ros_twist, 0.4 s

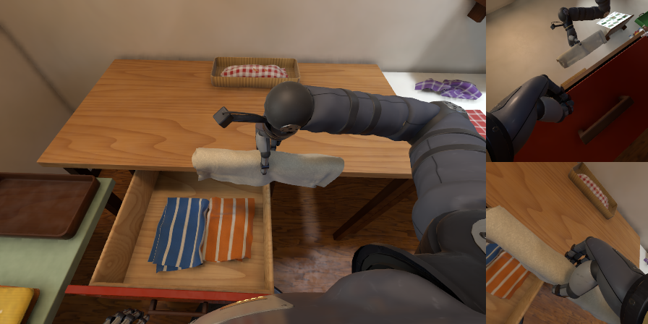R 409 -170 985, -18 5 -98, 95 -26 -18, 47, tips 17 4 124, 21 66 125, 4 65 126, -13 63 122, -28 86 109. L 181 208 782, 56 -55 -61, -43 43 -79, 0, tips 15 -43 124, 21 -53 125, 4 -51 125, -12 -51 121, -27 -53 109. Base. Head -18 54. Camera 119 -24 1404, 56 -18 -81, -31 -95 0

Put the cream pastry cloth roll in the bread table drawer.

right_twist: {linear: {x: -0.011, y: 0.125, z: -0.018}, angular: {x: 0.01, y: 0.04, z: 0.00}}
right_gripper: {position: 0.031}
right_thumb: {thumb_x: 0.000, thumb_y: 0.000, thumb_z: 0.000}
right_index: {index_x: 0.000, index_y: 0.000, index_z: 0.000}
right_middle: {middle_x: 0.000, middle_y: 0.000, middle_z: 0.000}
right_ring: {ring_x: 0.000, ring_y: 0.000, ring_z: 0.000}
right_little: {little_x: 0.000, little_y: 0.000, little_z: 0.000}
left_twist: {linear: {x: 0.000, y: 0.000, z: 0.000}, angular: {x: 0.00, y: 0.00, z: 0.00}}
left_gripper: {position: 0.000}
left_thumb: {thumb_x: 0.000, thumb_y: 0.000, thumb_z: 0.000}
left_index: {index_x: 0.000, index_y: 0.000, index_z: 0.000}
left_middle: {middle_x: 0.000, middle_y: 0.000, middle_z: 0.000}
left_ring: {ring_x: 0.000, ring_y: 0.000, ring_z: 0.000}
left_little: {little_x: 0.000, little_y: 0.000, little_z: 0.000}
cmd_vel: {linear: {x: 0.000, y: 0.000}, angular: {z: 0.000}}
head: {pan: 0.00, tilt: 0.00}
